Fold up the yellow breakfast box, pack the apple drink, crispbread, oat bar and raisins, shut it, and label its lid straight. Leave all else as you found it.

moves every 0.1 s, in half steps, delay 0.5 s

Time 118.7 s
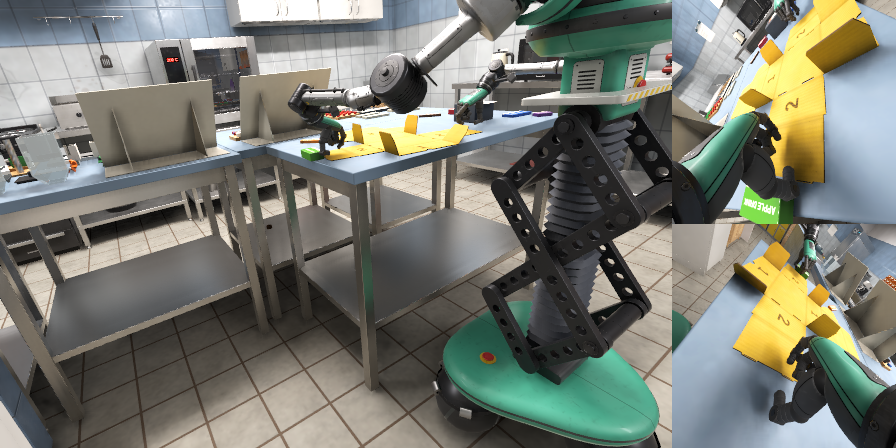C524 R618566589491600498404491474028t516517607i516577608m506544574r490540566l479539560e706517543 L486567532493598517442510419028t516483606i516424607m506456574r490460566l479461560e533512451

Rt501499500
hold
Rt501499500
Lt499502501
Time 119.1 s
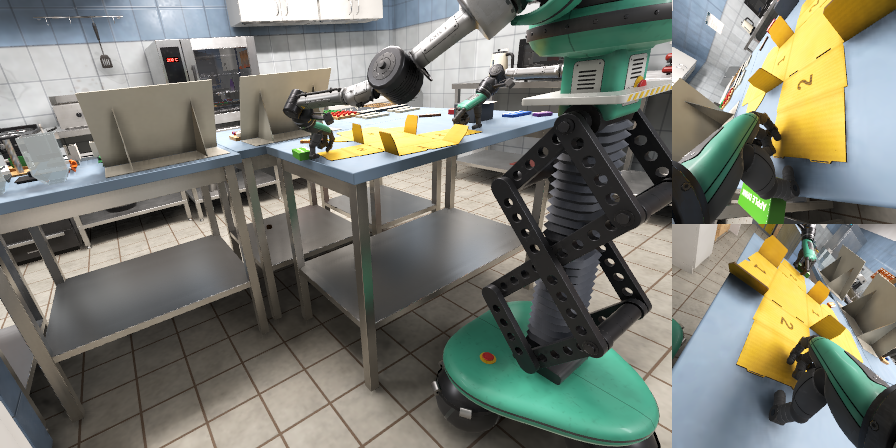C524 R617569586490599498403490478027t516518606i516577608m506544574r490540566l479539560e706518541 L481570534488597520445511417027t516482606i516424607m506456574r490460566l479461560e533510454

hold
Rt501498500
hold
hold
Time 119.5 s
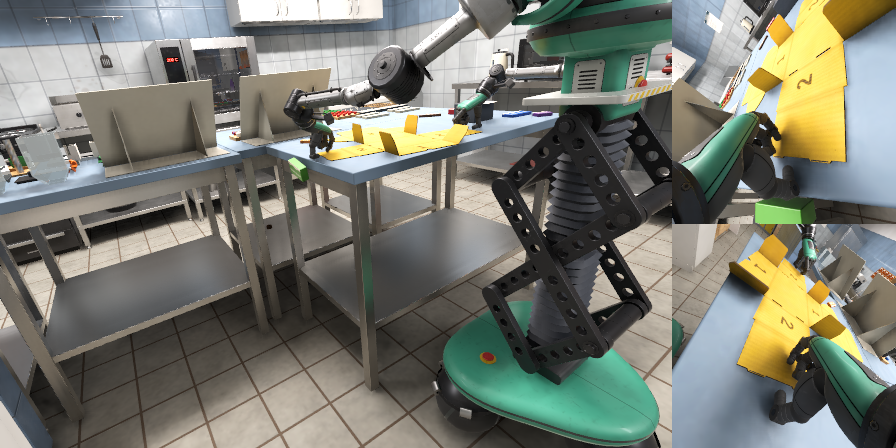C524 R617569586490600498403490478027t516518606i516577608m506544574r490540566l479539560e706518541 L481570534488597520445510417027t517482606i516424607m506456574r490460566l479461560e533510454

hold
Rt502498501
L500512498
R500506502 Lt498502500 B500501499
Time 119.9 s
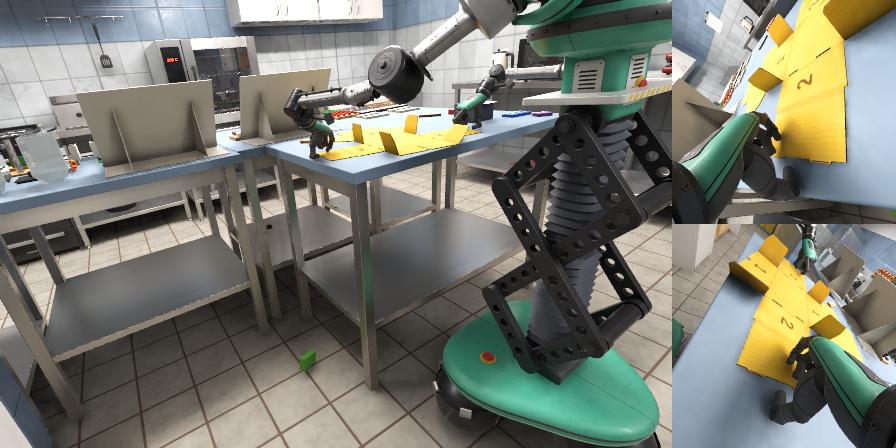C524 R617569586490599498403490478027t516518606i516577608m506544574r490540566l479539560e706518541 L481570534488597520445510417027t517482607i516424607m506456574r490460566l479461560e533510454

R502508502 L502512498500500498500 B500503498
R503508505t501498500 L505512497 B501505497
R503508505498498500500 L505512495500498498500 B501506497
R505508505 L505510495 B501508496
R507506508500496500500 L509510496500498500500 B501509495
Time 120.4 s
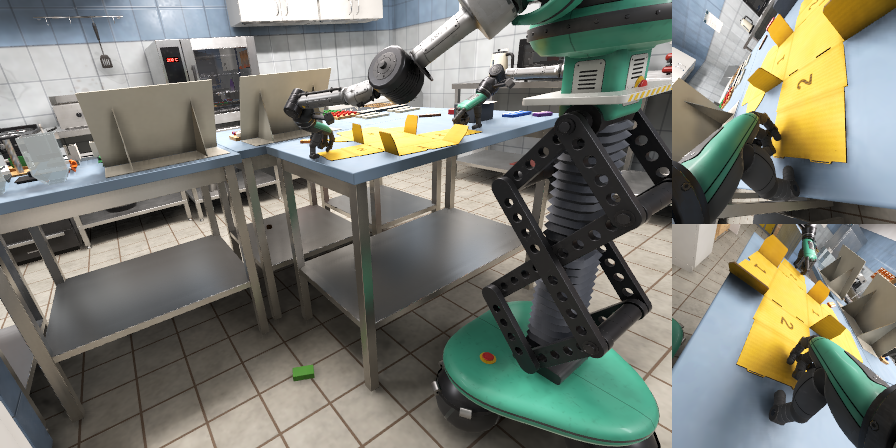C524 R617569587490599498403490478028t516517607i516577608m506544574r490540566l479539560e706518541 L481570534487597520445510417027t516482607i516424607m506456574r490460566l479461560e533511454

R507506508 L511510494500498498500 B501510493
R507506508 L512510492500498498500t500502500 B501511493
R508506510498496502500 L514510493500498498500 B501513492
R510506510t501498500 L516510491500496498500t501502500 B502514492
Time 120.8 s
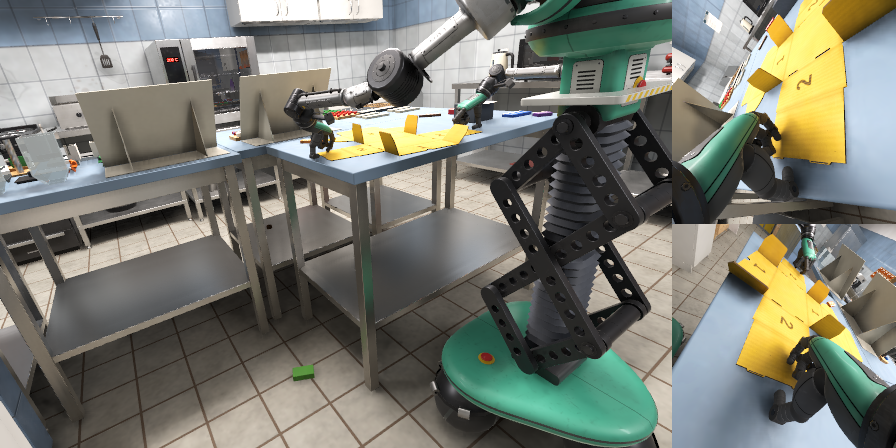C524 R616569587490600498403490478028t516517607i516577608m506544574r490540566l479539560e705518540 L481570534488597520446510417027t515482606i516424607m506456574r490460566l479461560e531513452

R510506510498496500500 L516510491500496498500 B502515491
R512506511500496500500 L516510491500496498500t502502500 B502516490
R512506513500496500500 L519510490500496498500t502503501 B502516490
R512506513500496500500 L519510490500496498500t502503501 B502517490
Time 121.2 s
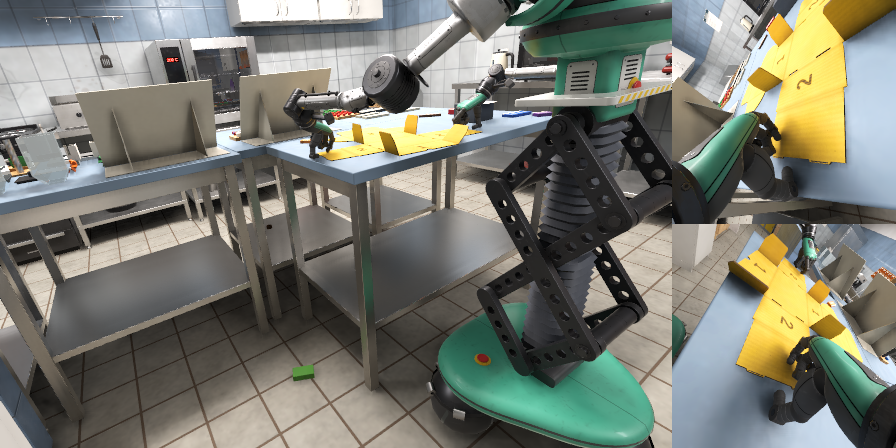C524 R617569587490600498403490479028t516517607i516577608m506544574r490540566l479539560e702517537 L481570534488597519445510417027t514482606i516424607m506456574r490460566l479461560e528515448

R512506513498494500500 L521510490500496498500 B502517489
R513506513 L521512490500496498500 B502518489
R512506513498494500500 L521512488500496498500t503503500 B502518489
R513506513 L521512488500496500500 B502519489
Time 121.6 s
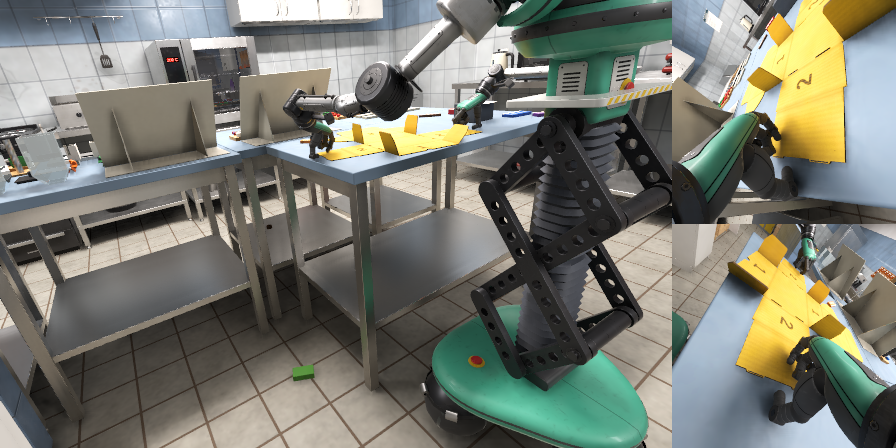C524 R617569587490599498403490478028t516517606i516577608m506544574r490540566l479539560e698517534 L481570534488597519446510417027t515482606i516424607m506456574r490460566l479461560e523518443

R512506513500494502500 L521512488500496498500 B502518489
R512506513t500499500 L521512488500496498500 B502518489
R512506513500494500500 L521512488500494498500t503504500 B502517489
R512506513 L521512488 B502517489
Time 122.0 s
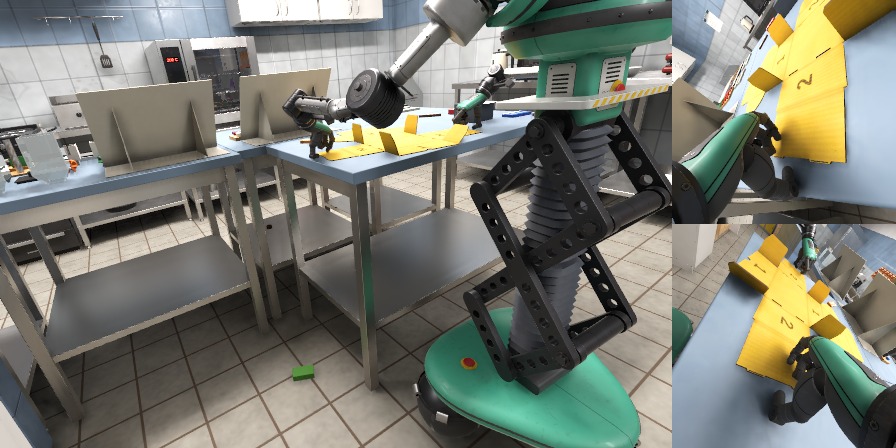C524 R617569587491600498403490479028t516517607i516577608m506544574r490540566l479539560e693516530 L481570534488597520445510417027t515482607i516424607m506456574r490460566l479461560e518521439

R512506513498496500500 L521512490498496498500t503505500 B502516490
R512506513498496502500 L521512490498496498500 B501516491
R510506510 L519512490500496498500 B501515491
R510506510500496500500 L517512489500496498500 B501514492
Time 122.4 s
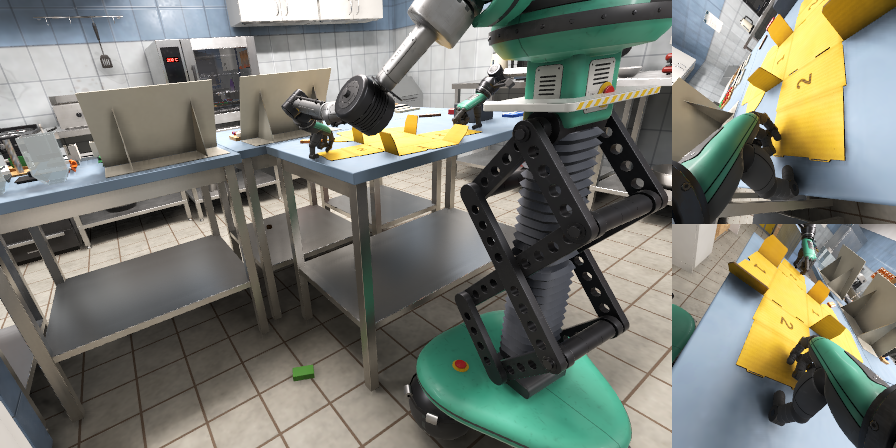C524 R616569587490599498403490479028t516517607i516577608m506544574r490540566l479539560e687515526 L481570534487597520445510417027t516482606i516424607m506456574r490460566l479461560e512523435

R508506508500496500500 L514512491 B502513492
R508506508500496500500 L514512493500498498500t502504500 B502511493
R507506508500496502500 L512512492500498498500 B501510493
R505506507 L512512492500496498500 B501509495
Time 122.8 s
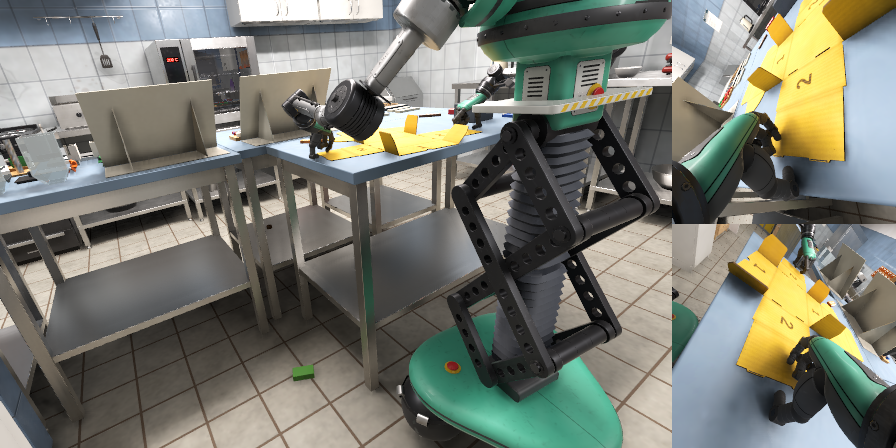C524 R616569587490600498403490479028t516517607i516577608m506544574r490540566l479539560e682514524 L481570534488597520445510417028t516483606i516424607m506456574r490460566l479461560e507524432

R505506505498498502500t501499500 L510512494 B501508495
R503506503 L508512493 B501506496
R502506502 B500504497
L505512497t501503500 B500503499
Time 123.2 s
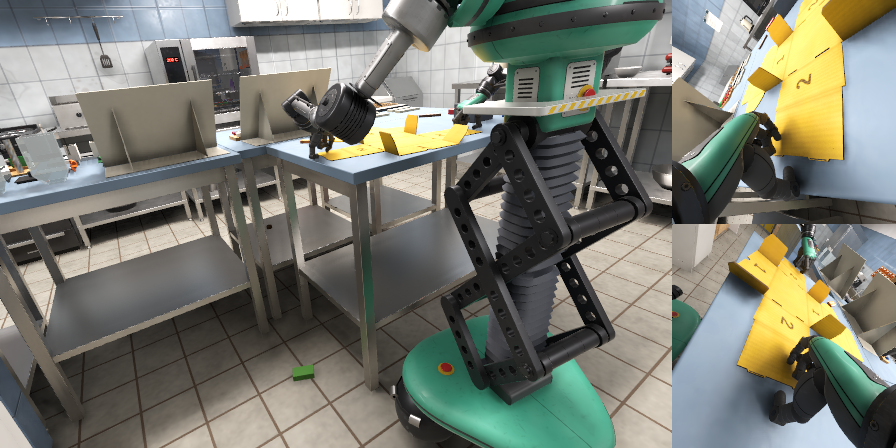C524 R616570587491600498403491478028t516517606i516577608m506544574r490540566l479539560e678514522 L481570534488597520445510417028t517483607i516424607m506456574r490460566l479461560e503525430

R502506500
Rt502500500 Lt501503500
hold
Lt501502500
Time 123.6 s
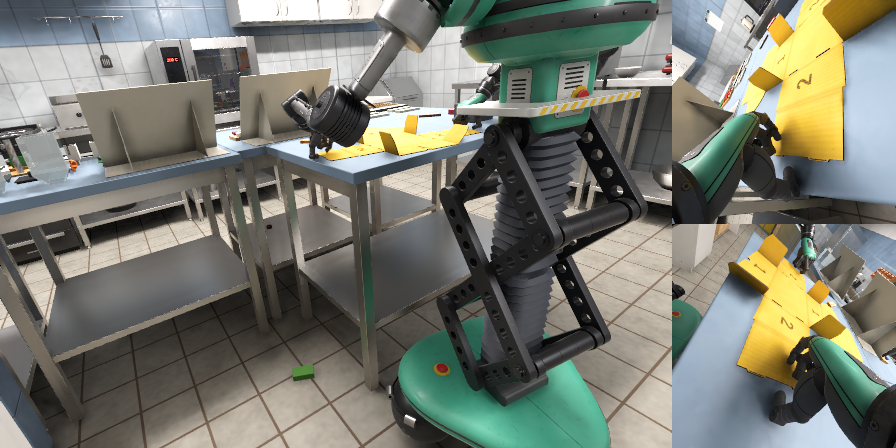C524 R616569587490600498403490479028t516517607i516577608m506544574r490540566l479539560e676513521 L481570534488597520445510417028t517484607i516424607m506456574r490460566l479461560e500526429

hold
hold
R496500501500500500500t502499500 L502502500495512495500
R494502501 L506504499492524492500
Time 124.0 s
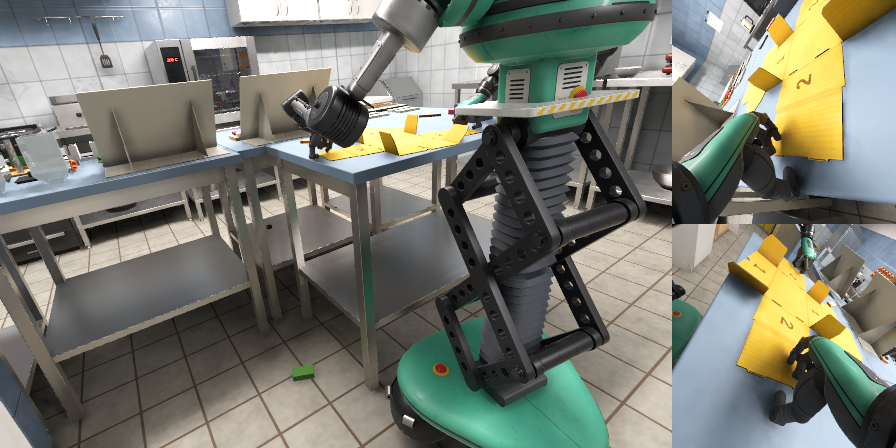C524 R617569587490600498403490479028t516517606i516577608m506544574r490540566l479539560e675513521 L481570534488597520445510417028t517483607i516424607m506456574r490460566l479461560e500526429

R492502500 L511504498490532490500t501502500
R492502498 L513506497490534488500
R493504496 L515506497490534488500t500500499
R495504497t499500500 L515508497490532488500t500500499
R494504499 L515508497488532489500t500500499
R492506498500498502500 L515510499488532489500t500500499
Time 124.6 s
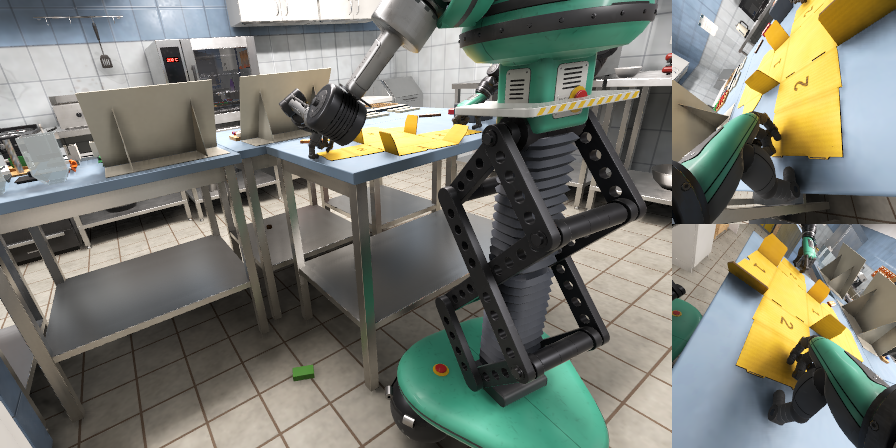C524 R616569587491600498403491479028t518517607i516577608m506544574r490540566l479539560e675513521 L482570534493598517438509422029t517484607i516424607m506456574r490460566l479461560e498524433

R486506497 L518508504492522492500
R483506494t499500500 L519508506
R485506495 L517508506
R493504496 L510508502501500496500
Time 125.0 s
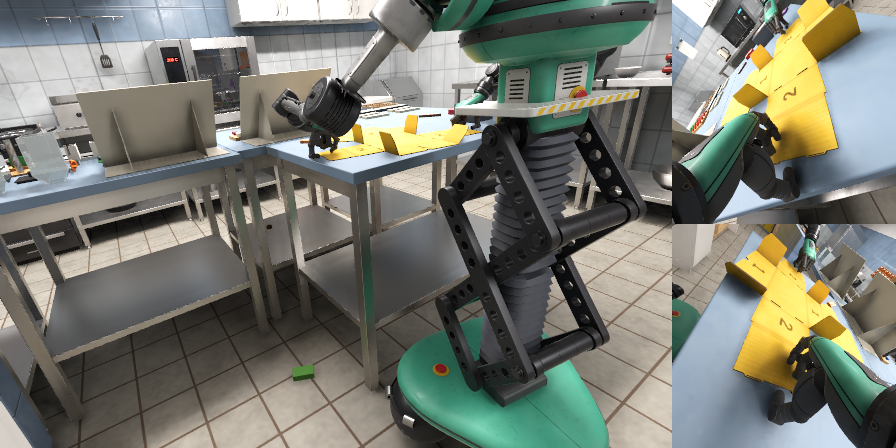C524 R615569586491600498403490479028t517517607i516577608m506544574r490540566l479539560e675513521 L484570533503599511423509437028t516483607i516424607m506456574r490460566l479461560e497520442

R495498497497500505500 L506500501503500495500
R494486499496500509500t500501499 L506490501504500491500
R494468499497500516500t501502499 L506472501509500486500
R493452496495498521500 L508454500513500480500t501499499
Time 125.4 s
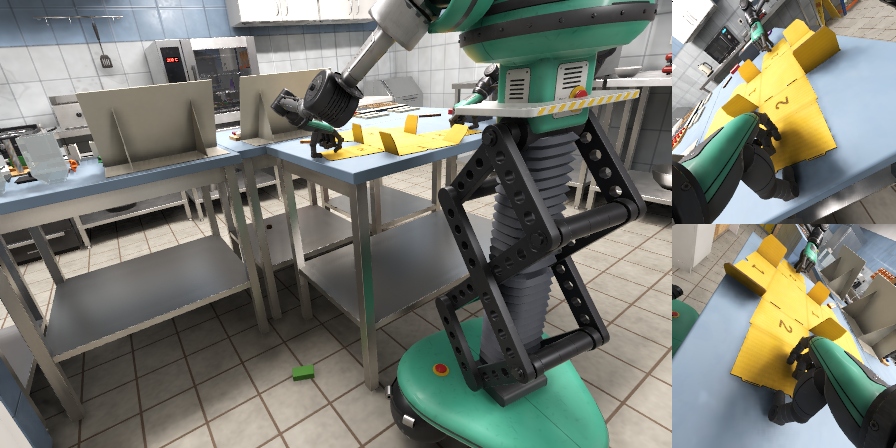C524 R612569586490600498403490478028t516517607i516577608m506544574r490540566l479539560e674514521 L487570533508600505416509446028t516483606i516424607m506456574r490460566l479461560e497519447

R488444491495498523500t501503499 L516444501513500480500
R480444489495500523500 L523444505511500480500t500498499
R472448486495500521500t501503498 L528448510510500482500t500497498
R472462488494500517500 L530460511510500484500
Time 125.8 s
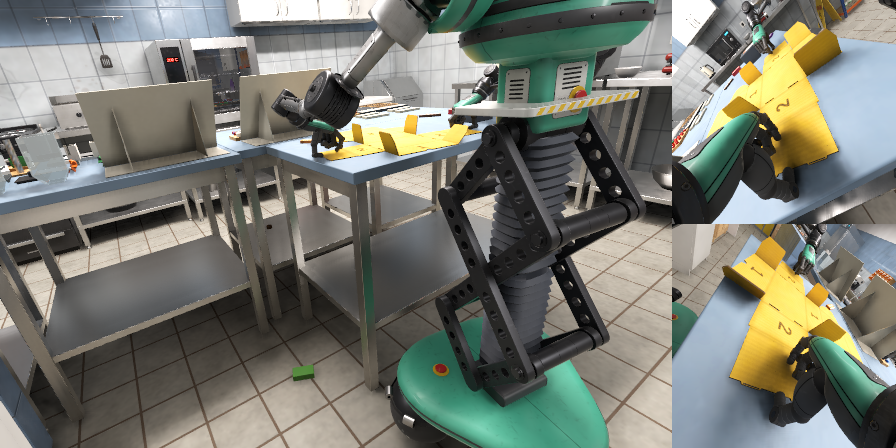C524 R612568586487599497403487479030t515516607i516577608m506544574r490540566l479539560e675514520 L488569533511599507417513446029t516484607i516424607m506456574r490460566l479461560e497519447

R495512497498500500500t501503499 L507510504500500500500
R521562509502500482500 L481562494489500514500t501498499
R537578516505500477500 L464580488486500519500
R533562517504498482500t502501499 L468564489489500514500
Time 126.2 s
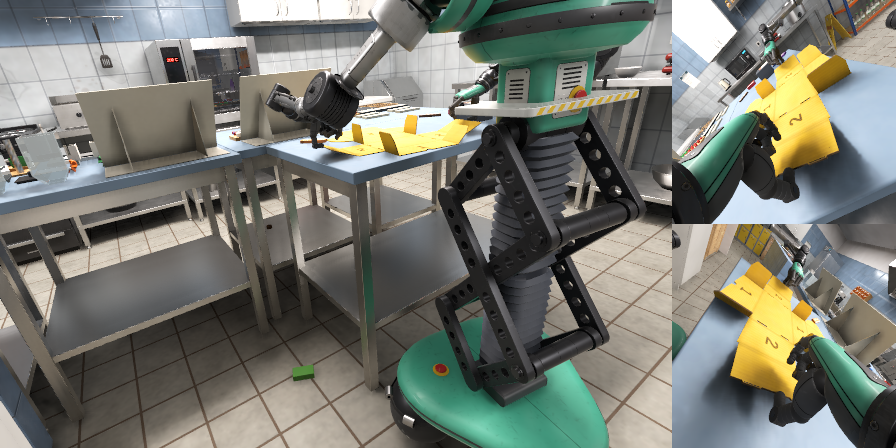C524 R610557584472596494406472479029t515516607i516577608m506544574r490540566l479539560e677514520 L490558534524596515419528448029t516484607i516424607m506456574r490460566l479461560e497519446

R524542511t502500500 L477544491494500509500
R512532503501500496500t500498501 L489532494t500501500
R502520498 L498518498t499502501
hold
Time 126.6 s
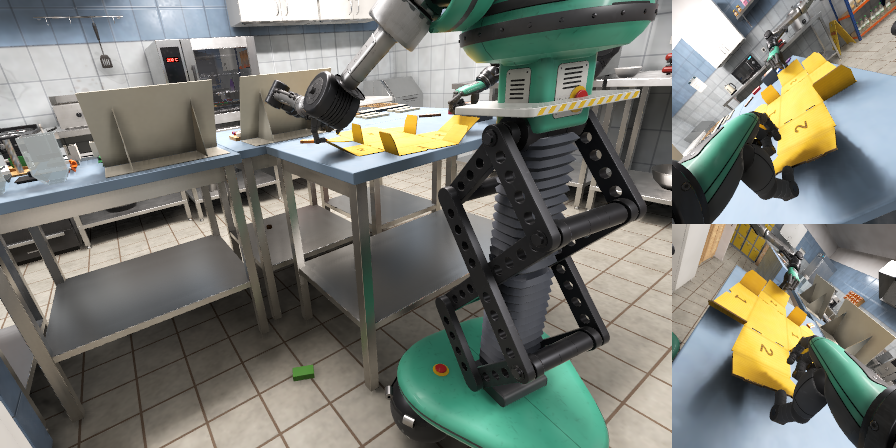C524 R611560585476597494405475479027t515518606i516577608m506544574r490540566l479539560e675514520 L489561533521597514419525447027t516482606i516424607m506456574r490460566l479461560e497519446

L500508500
Rt499498500 Lt500503501
hold
R494486499500506500500 L500508500
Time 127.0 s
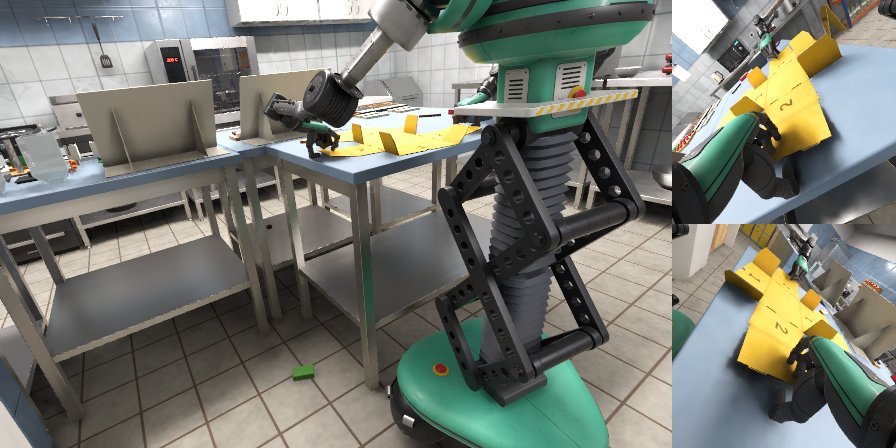C524 R615569587481598496404481478027t517519606i516577608m506544574r490540566l479539560e674514521 L485569532516598510417519447026t517481606i516424607m506456574r490460566l479461560e497518448

R480454496500514498500t499498500 L502508500t499504500
R454442486501520496500t500499500
R426462472501520496500e517504487 L502508498t499504500
R407490459498518498500t501500500 L502508498
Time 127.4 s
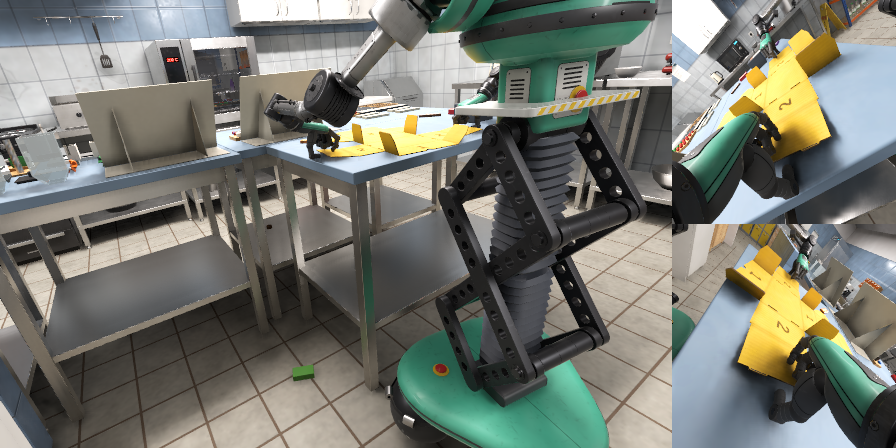C524 R615569587482598496404481478027t516518606i516576608m506544574r490540566l479539560e674514521 L485569532515598510417518447026t517481606i516424607m506456574r490460566l479461560e497518448

R401500456498516498500 L504508501t499503500
R401502456500518498500 L504508501
R403502456500518498500 L504508501
R403502458500520500500 L504508501
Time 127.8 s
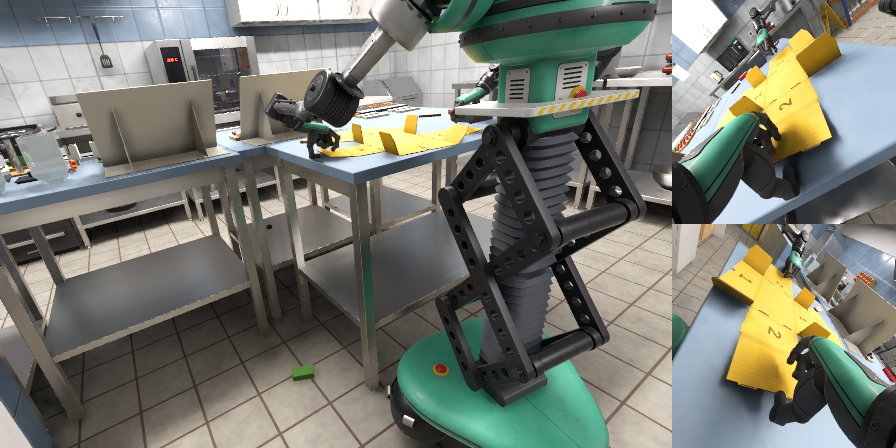C524 R610561585484599498402483488028t516517607i516576608m506544574r490540566l479539560e678515518 L485569532515598510417518447027t516482606i516424607m506456574r490460566l479461560e497519447

R402504460500522500500 L506508501t500501500
R402510460500530500500 L506508501
R402518460500536500500 L506508501
R410530464500538500500 L506506501
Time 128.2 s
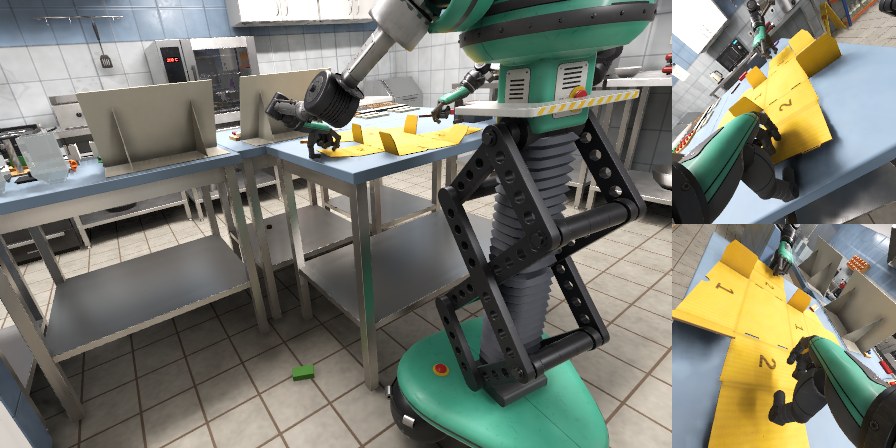C524 R590561576486599500401486500028t516517607i516576608m506544574r490540566l479539560e675518516 L486569532515598510417518447029t516484607i516424607m506456574r490460566l479461560e497519447

R423544469502534500500 L508506500t501500499
R447542480502526500500 L510506502t501499499
R475526491 L516504503
L521496507501500496500
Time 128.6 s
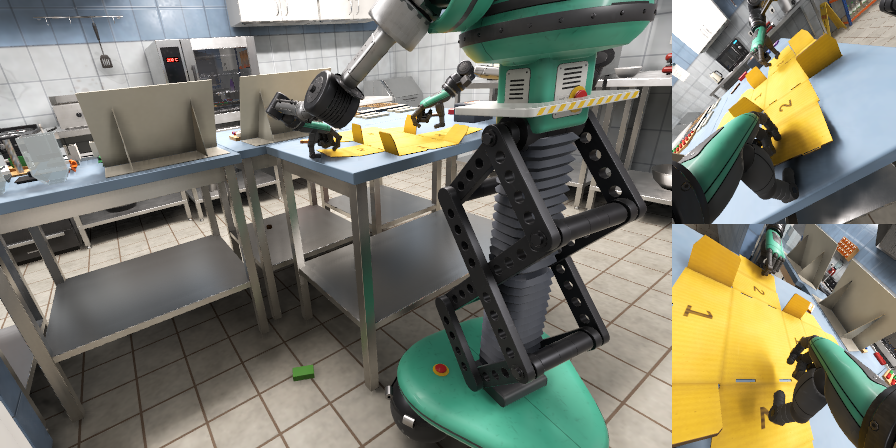C524 R571562568487599502402486517028t516517607i516576608m506544574r490540566l479539560e667523515 L486569532515598510417518447029t515484607i516424607m506456574r490460566l479461560e497519447

Rt501500500 L521482509504500493500t502500500
L517462508507500487500t501500500
Rt502500500 L515442505512500482500
L515434505515500479500t499500500
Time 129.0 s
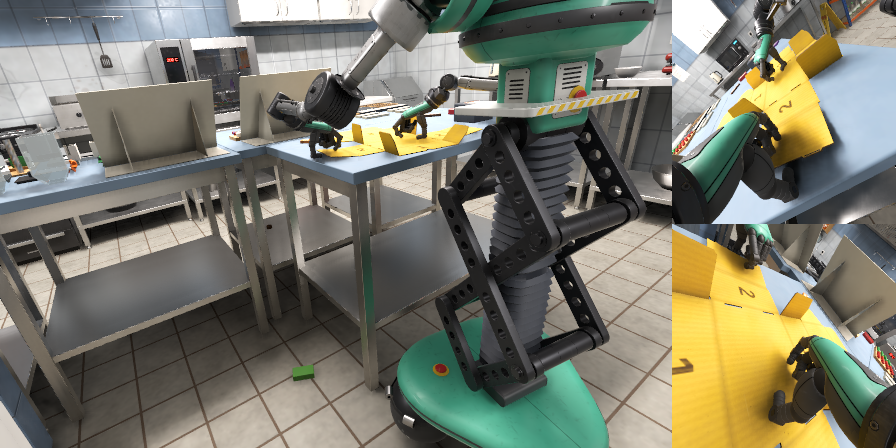C524 R557568563487599506408486537028t516517606i516576608m506544574r490540566l479539560e659528511 L487569533515598510417518447028t515483606i516424607m506456574r490460566l479461560e498519447

L519436508513500478500
L521442509511500480500
Rt503499501 L521442509510500482500
L528436512509500486500
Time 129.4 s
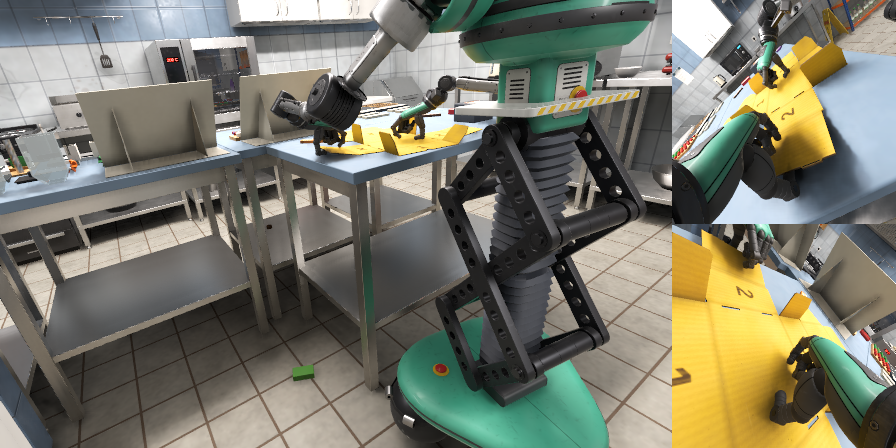C524 R557568563487599506408486537028t515518606i516576608m506544574r490540566l479539560e659528511 L492564534521597513419525448028t517483607i516424607m506456574r490460566l479461560e499520446

L539426517506500491500
L554424524t500499499
L569432530497500503500
L575448531494500509500
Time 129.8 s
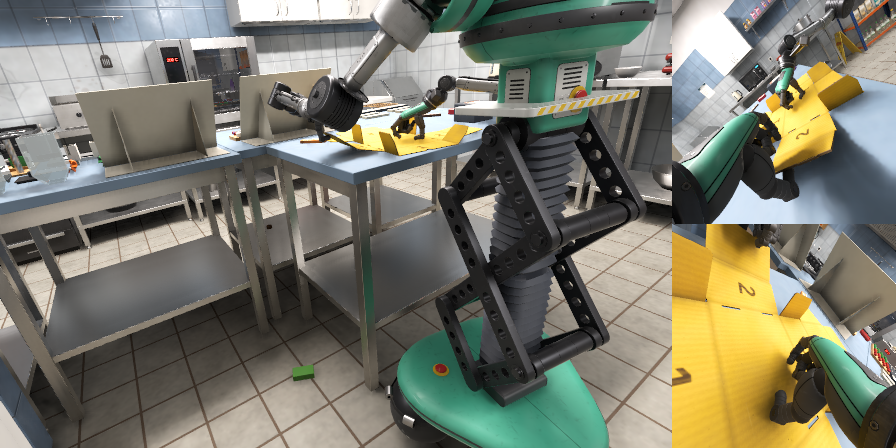C524 R557568563487599506408486537027t515518606i516576608m506544574r490540566l479539560e659528511 L496551536534591522423541450028t516483607i516424607m506456574r490460566l479461560e499521445

L571462530491500512500
Rt503499500 L563476528489500514500
L560484527488500516500
L556492527490500518500
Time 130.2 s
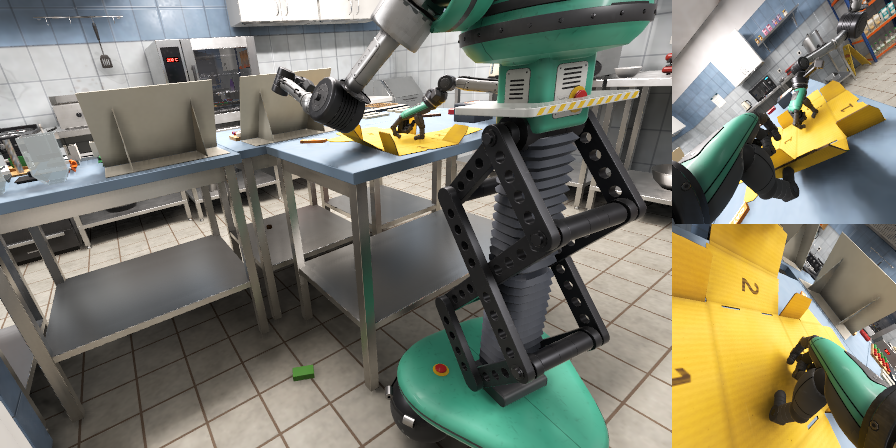C524 R557568563487599506408486537027t515518607i516576608m506544574r490540566l479539560e659528511 L505537540539589525426546452028t516483606i516424607m506456574r490460566l479461560e500522447

L554498524490500518500t500501500
L537484508491498514500
L508456481491498512500
L492450445494498509500
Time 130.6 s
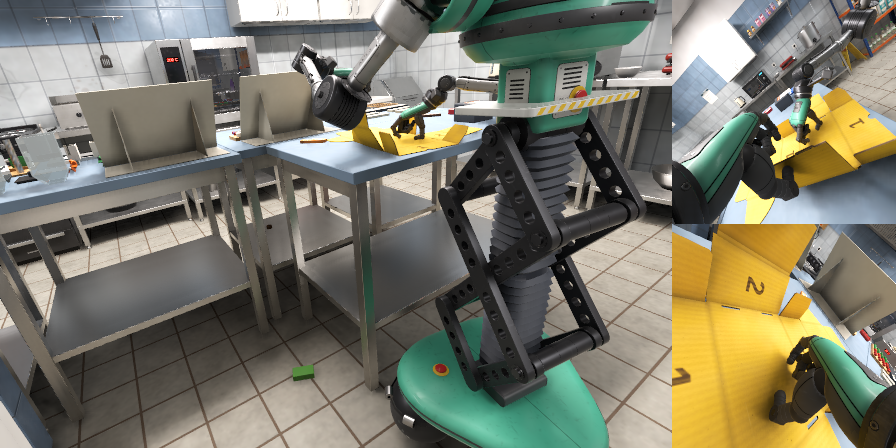C524 R557568563487599506408486537027t516518606i516576608m506544574r490540566l479539560e659528511 L519530546531593519422536449027t516482606i516424607m506456574r490460566l479461560e502520452

L498478414497498505500
L511512394497496503500
Rt503498500 L514526388497496503500
L514546407495496503500
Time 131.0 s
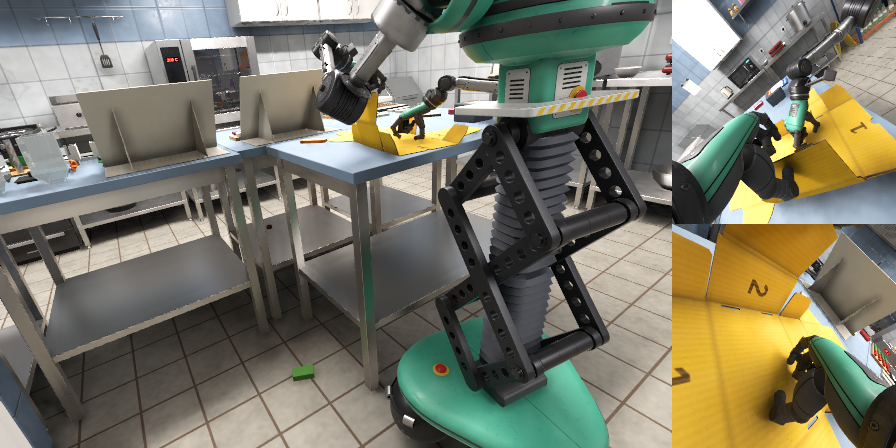C524 R557568563487599506408486537028t516518606i516576608m506544574r490540566l479539560e659528511 L528528548520597513419523447028t516483606i516424607m506456574r490460566l479461560e502518457

L513578441495498505500
L511604476493500505500
L509614496495500505500
L511614505492498510500
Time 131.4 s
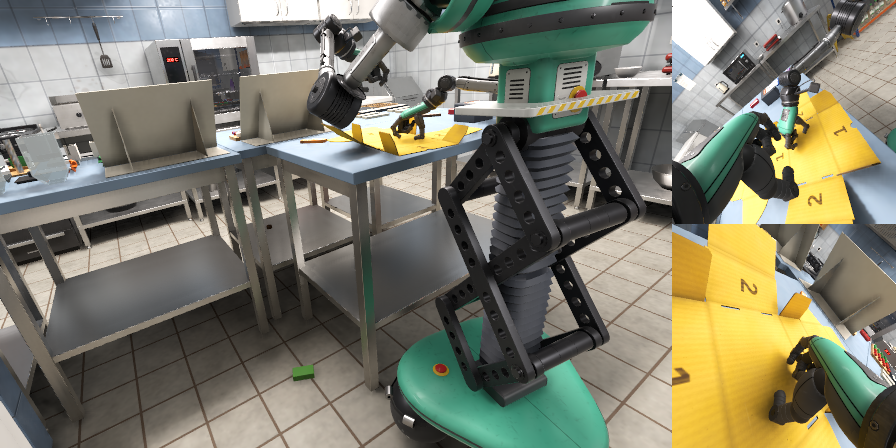C524 R557568563487599506408486537028t516518606i516576608m506544574r490540566l479539560e659528511 L528524531515598511419518445028t516483606i516424607m506456574r490460566l479461560e498521440

L514614509486498517500
L522590513485498523500
L527552516485498521500
L530512515494494511500
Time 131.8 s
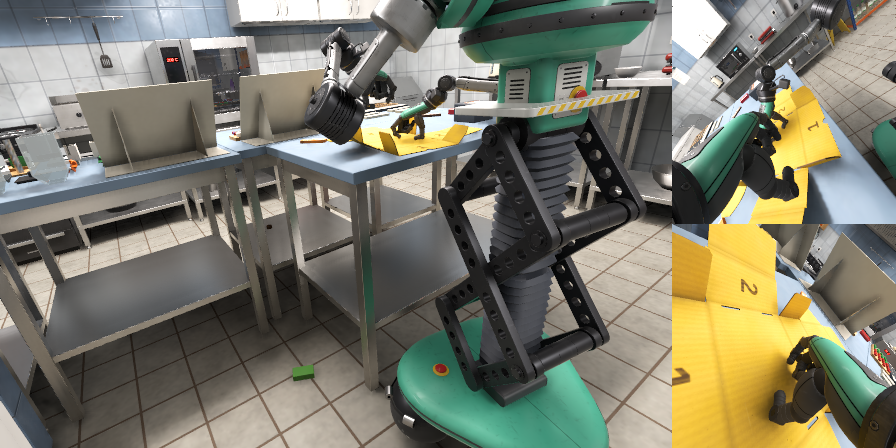C524 R557568563487599506408486537028t516517606i516576608m506544574r490540566l479539560e659528511 L531540520511599508419514443028t516483606i516424607m506456574r490460566l479461560e500526428

L524492513506490493500
L516484510516486481500
L512484509520486476500
L512486509520484476500
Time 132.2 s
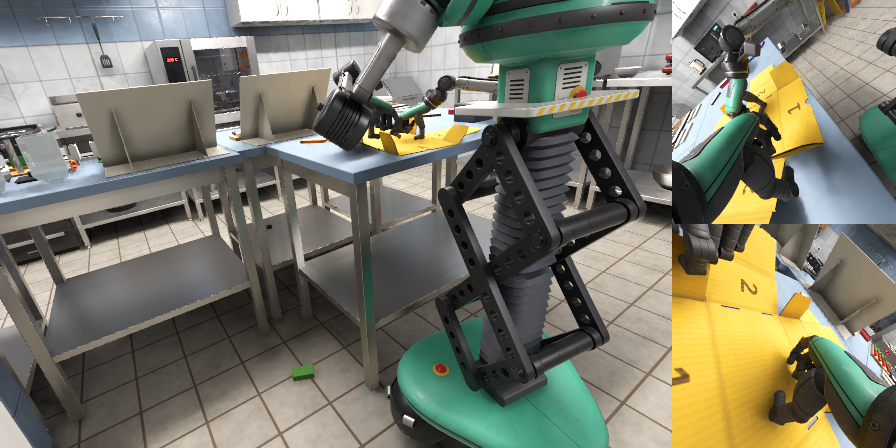C524 R557568563487599506408486537028t516517606i516576608m506544574r490540566l479539560e659528511 L533560522499600499419499442028t516483606i516424607m506456574r490460566l479461560e503528431

L514488511521482478500
L516492512521480480500
Rt502499500 L516492512521480480500
L517500514516472485500
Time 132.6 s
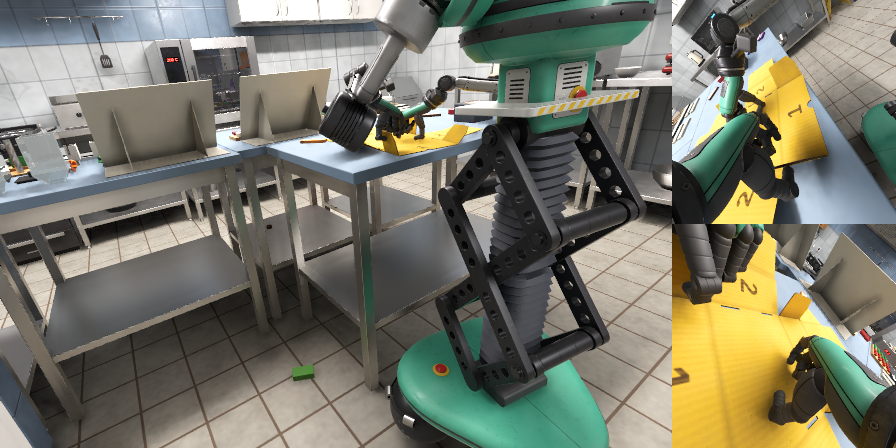C524 R557568563487599506408486537028t516517606i516576608m506544574r490540566l479539560e659528511 L538559524504600503423505436028t516483606i516424607m506456574r490460566l479461560e506530429

L522508519510460490500
L524520522500450498500e569530482
L523532524486450507500e579532503
L518542522475452511500e579528523
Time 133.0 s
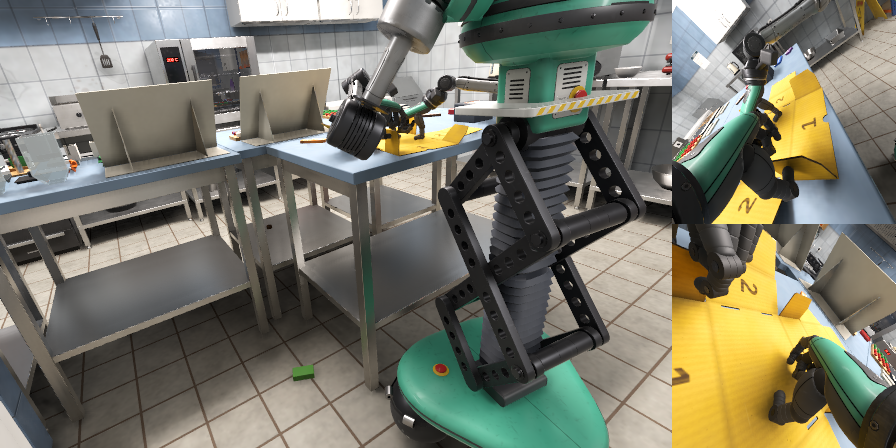C524 R557568563487599506408486537028t516517606i516576608m506544574r490540566l479539560e659528511 L542557527517597519434525430028t516483606i516424607m506456574r490460566l479461560e511533421

L509552516471456510500e571522530
L500530508478470507500t501500500
L494484499489492506500
L493440496498510502500
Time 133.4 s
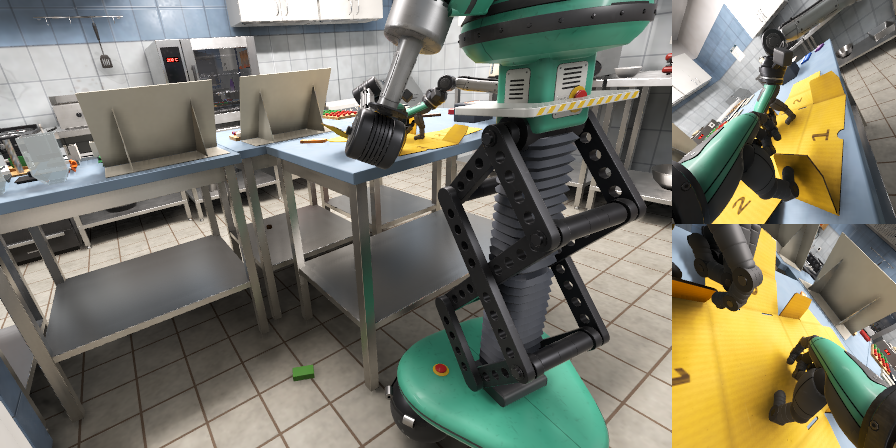C524 R557568563487599506408486537028t516517606i516576608m506544574r490540566l479539560e659528511 L546559531515595528456532416028t516483606i516424607m506456574r490460566l479461560e523538417

L491426494502518500500
R518500504498494500500 L493430505502518500500
R544478516498482500500 L494442525500514502500
R575462531500470500500 L494456544498510502500t499500500
